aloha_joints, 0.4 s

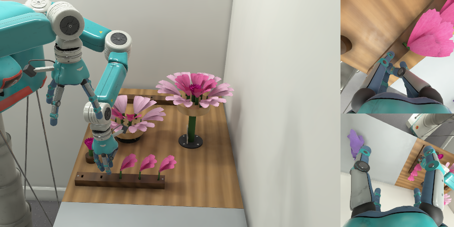R joints 105 44 -77 74 -71 100 143, 512 -153 447, 0 0 -100, 0 100 0, 126, tips 0 -73 123, 72 0 123, 0 72 123, -72 0 123. L joints 73 26 -91 87 69 -71 -75, 446 81 75, 12 6 -99, 91 40 13, 0, tips 0 -21 111, 18 0 130, 0 -24 130, -18 0 130. Torso joints 549. Base. Camera 1065 -817 946, -35 78 -52, 90 43 4
[1.281, 0.453, -1.594, 1.523, 1.205, -1.236, -1.302, 0.00, 0.000, -0.021, 0.111, 0.018, 0.000, 0.130, 0.000, -0.024, 0.130, -0.018, 0.000, 0.130, 1.841, 0.772, -1.337, 1.286, -1.235, 1.738, 2.498, 1.00, 0.000, -0.073, 0.123, 0.072, 0.000, 0.123, 0.000, 0.072, 0.123, -0.072, 0.000, 0.123, 0.549, 0.000, 0.000, 0.000]

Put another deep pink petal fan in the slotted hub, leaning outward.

[1.273, 0.461, -1.587, 1.467, 1.220, -1.214, -1.366, 0.00, 0.000, -0.022, 0.110, 0.018, 0.000, 0.130, 0.000, -0.021, 0.130, -0.018, 0.000, 0.130, 1.841, 0.772, -1.337, 1.285, -1.235, 1.738, 2.498, 1.00, 0.000, -0.073, 0.123, 0.072, 0.000, 0.123, 0.000, 0.072, 0.123, -0.072, 0.000, 0.123, 0.549, 0.000, 0.000, 0.000]
